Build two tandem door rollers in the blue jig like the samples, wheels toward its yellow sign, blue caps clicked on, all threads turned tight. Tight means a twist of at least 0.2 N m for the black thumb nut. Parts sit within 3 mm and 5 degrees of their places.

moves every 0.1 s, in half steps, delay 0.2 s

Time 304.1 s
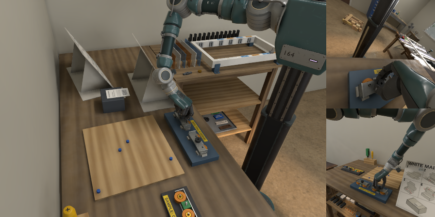C538 R525679467501600500593500463014t519533623i523559624m506565625r490543556l478542551e518567518

R500496496500508502500t500499500m500502500
R500496496498500500500t500498500i500503500m500502500
R502498496498458500500t500497500i500503500m500502500
R504500496498414500500t500497500i500503500m500503500
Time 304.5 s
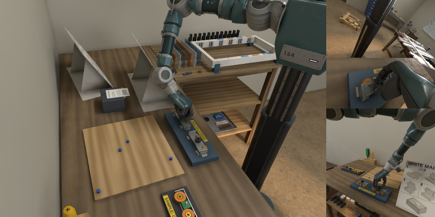C538 R525678467500600500591500459018t519531623i523561624m506567625r490542556l478542551e519566519

R505500494500388500500m500502500e469532447
R502500496500380500500m500499500
R502498498500378500500m500499500
R504498500500382500500i500499500
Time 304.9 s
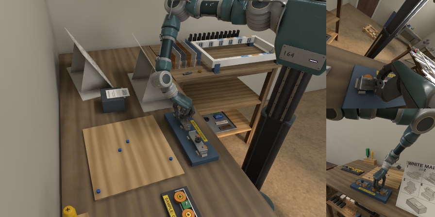C538 R525678466500600500599500514023t519528623i523564624m506570625r490542556l478542551e513571510

R504498500502398502500e482518456
R504500502502420502500
R504500500502452500500
Rt499501500
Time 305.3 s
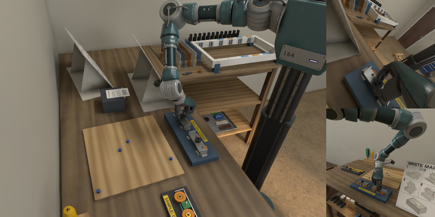C538 R525678465500600500563500577023t520528623i523563624m506569625r490542556l478542551e510575502

R502498500
Rt499502500
Rt495498501i500500501m500498500r500498510l501497509
R504498498500504500500t495497501i500498501m500495500
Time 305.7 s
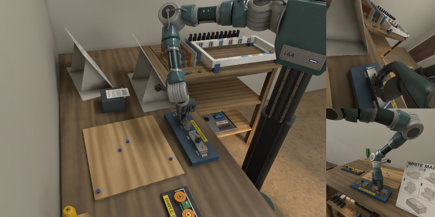C538 R525678465500600500552500586023t519528624i523563624m506569625r490542556l478542551e509576501

R504498496500508500500
R502500498500510500500m500495500
R502500498500510500500t500506499i500498499m500499499
R502500498500510502500t502521494i499491497m500493497r500501498l500500498
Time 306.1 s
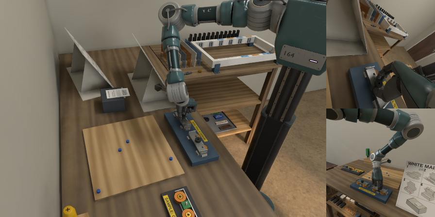C538 R525678465500600501556499583023t515525625i524563626m506564625r490540566l479539560e510576501

R502500498500516502500t504535486i498484493m499486493r500500497
R502502500500548500500t505539481i496479491m499481491l501500497
R502502502500576500500t505537482i496479491m499482491r500500497l501501497
R502502500498562500500t506536483i496479492r500500497
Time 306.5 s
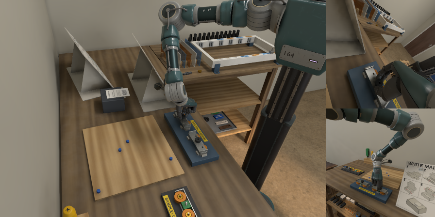C538 R525678465500600501569500573016t514531623i524561625m506563624r490540563l479539558e510576503

R504500498t510534484i497481492l501501498
Rt513531486i497485494m500483492r500501497l500500498
Rt513527490i497487496m500487495l500500498
R505500494500500500500t510519494i498491497m500491497r500500498
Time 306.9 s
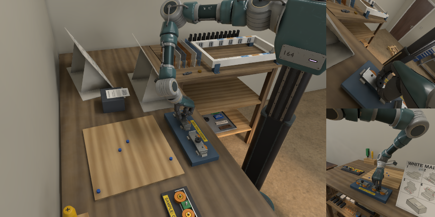C538 R525678466500600500586500552015t508532623i524559624m505563624r490540560l479540555e512574506

R504500496500502500500t503507499i499497499m500497499r500499501l500500501
R504498496t499500500i499500500m499500500
R504496496t499499500i499501500m499501500
R504494496500498502500t500498499i499501499m500501499
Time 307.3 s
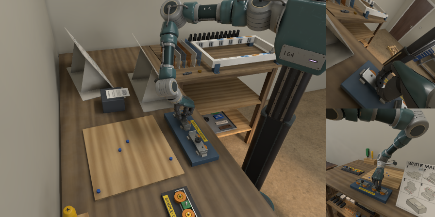C538 R525678466500600500586500551017t508530623i524560625m506565625r490540560l478540554e512574506

R504494496t500498499i500502499m500502499
R504492496t502494500i500506500m500505500r500500501l501500501
R504484498t504494501i500507500m501506500r500500502l500500502
R504474500t506496502i499507500m501504501
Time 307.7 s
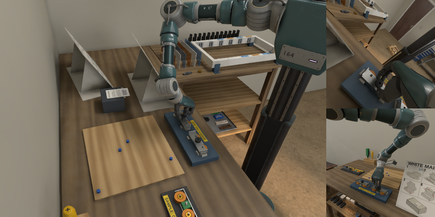C538 R525677465500600500586500551024t508528623i524565625m505567624r490540560l479540555e512574507

R504468500t505498501i500504500m501500500r500500502l500500502
R502468500i500501500r500500502l500500502
R502478500t502500500m500499500r500500502
Rr500500502
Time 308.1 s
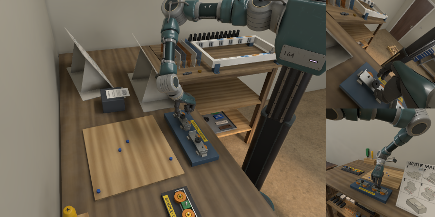C538 R525672465499600500586500551033t514523624i524571625m506570625r490540563l478540557e513571509

Rr500500502l501500501
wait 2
Rt500496501i499505502m500496498
Rt500486502i497517503m499483487
Rt500474501i494527501m499475469
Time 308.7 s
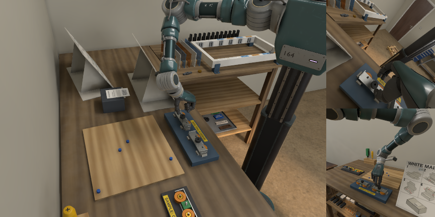C538 R525670465500600500586500551033t515523624i524572625m506570625r490540566l479540559e513571510

Rt500470498i493528497m500478460l500499501
Rt501477497i494519496m501490468
Rm501498480
Rm501500491
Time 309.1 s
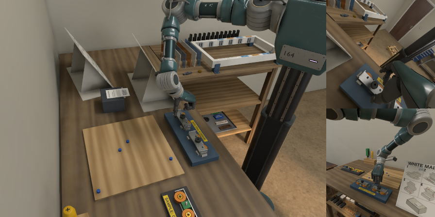C538 R525670465500600500586500551061t514496625i517600626m505544589r490540566l479539559e513571510

Rm500500495
R502500498500502500500t500502501i500497501
R501498494500510500500t500508501i500492501
R499494486500520500500t500511501i500488501m500500499
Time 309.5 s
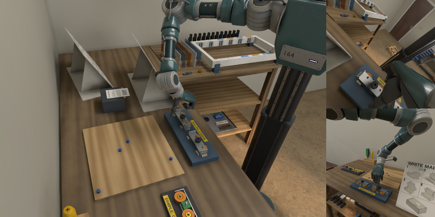C538 R525670465500600500586500551071t515488623i515604624m506544575r490540566l479539560e513571510

R498494478500536500500t500514501i500490500
R497494468500550500500
R496494459500564500500i500493491
R494494453500574500500t500501497i500489484
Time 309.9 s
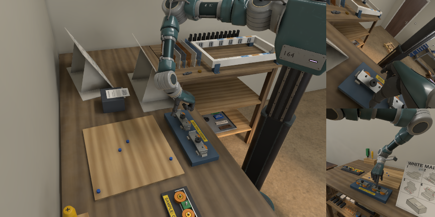C538 R524670462500600501594500535051t515501626i515590626m506544574r490540566l479539560e513570510

R493494447500584502500t500504493i501489483
R491494443500590502500t500510486i501491489
R491494443500592502500t500511484i501490496
R491494443498594500500t500510487i501490499
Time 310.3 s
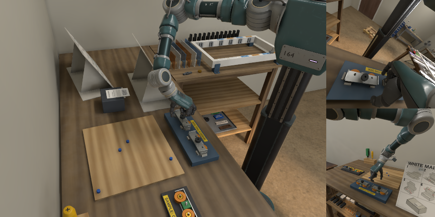C538 R522669452500600501598500481039t516507621i516578609m506544574r490540566l479539560e514569513

R491496443498594500500t501510494i501495500
R489498445500592502500t501510498i500496500
R492500453500576502500t500505499i500498499
R493502461500562502500t501508498i502490496m500500498r500501498l500501498
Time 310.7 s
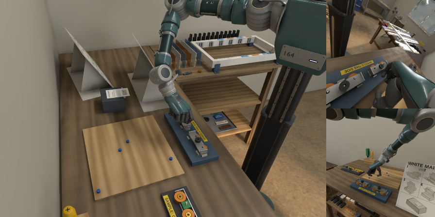C538 R519668439500600501560500420019t516522607i517568608m506544574r490540566l479539560e516567516

R495502467500554502500t500499500i500499500m500500501r500501500l500501500
R497502470500548502500t501502500m500500501r500500501l501500500
R500502476500542500500t500502499i500499500m500500501r500500501l500499500e493498493
R500504480500536500500t501512496i502489495m500500497r500500498l500500498
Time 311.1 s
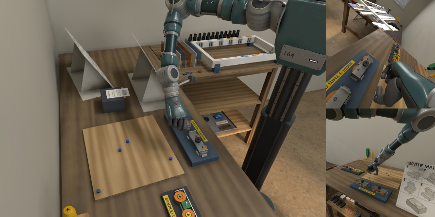C538 R517669433500600501527501404012t517526606i518563606m506543574r490540565l479540559e516567516

R498504480500534502500t500501500i500499500m500500499r499500500l500500501
R500506482500532500500i499505502m500500501r500500501l500500501
R500504480500532500500
R498508480500538500500e502526496
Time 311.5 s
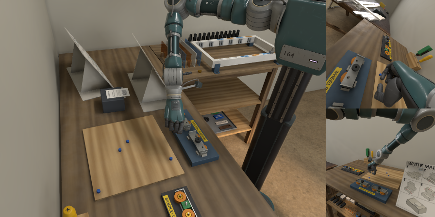C538 R516670428500600500500500400007t517531605i518562606m506543573r490540565l479539559e515568514

R496512476500546502500t500499501e503538492
R494516473500552502500e503544492
R491514467500558502500
R489522463500572502500
